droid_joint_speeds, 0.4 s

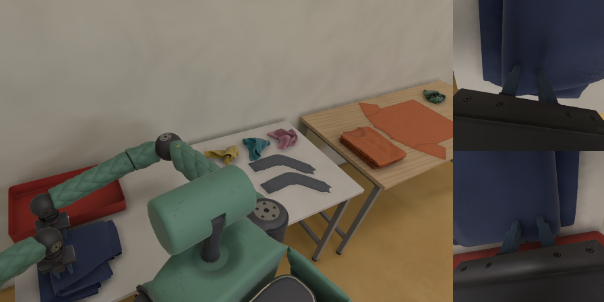R joints 85 7 -100 88 85 -78 -83, 723 213 875, -1 0 -100, 25 97 0, 31. L joints 92 60 -114 130 76 -73 57, 566 256 875, 0 0 -100, -25 -97 0, 30. Torso joints 698. Base. Camera -188 267 1990, 51 -56 -65, -69 -72 9

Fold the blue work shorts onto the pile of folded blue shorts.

[-0.04, -0.03, -0.03, -0.04, -0.05, 0.02, 0.00, 0.73, -0.07, 0.00, -0.02, -0.04, -0.07, 0.05, -0.01, 0.72, 0.000, 0.000, 0.000, 0.002]
